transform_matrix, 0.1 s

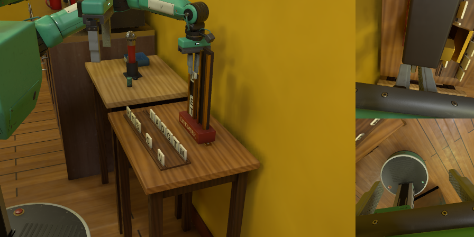R 456 -209 447, 0 0 -100, 0 -100 0, 110. L 683 241 234, 0 0 -100, -91 -41 0, 13. Base. Camera 671 -1078 725, -3 88 -47, 100 4 2
right matrix: 1.000 0.000 -0.002 0.456 0.000 -1.000 0.001 -0.209 -0.002 -0.001 -1.000 0.447; gripper: 0.110
left matrix: 0.409 -0.912 -0.002 0.683 -0.912 -0.409 -0.002 0.241 0.001 0.003 -1.000 0.234; gripper: 0.013
base: 0.000 0.000 0.000

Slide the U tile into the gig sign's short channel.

right matrix: 1.000 0.000 -0.001 0.456 0.000 -1.000 0.001 -0.209 -0.001 -0.001 -1.000 0.447
left matrix: 0.409 -0.912 -0.003 0.682 -0.912 -0.409 -0.001 0.242 0.000 0.003 -1.000 0.234; gripper: 0.024
